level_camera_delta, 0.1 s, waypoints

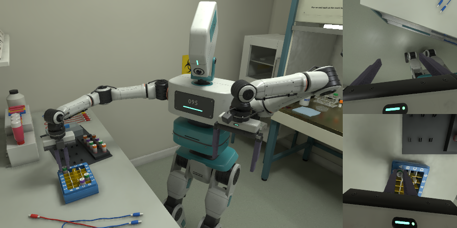R -486 699 946, 0 100 0, 86 0 51, 20. L 227 501 729, 0 100 0, -83 0 56, 128. Base. Camera 781, 1 41 91, 100 -2 0

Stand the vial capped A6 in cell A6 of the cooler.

R500500500500500500508 L499500500 B500500500
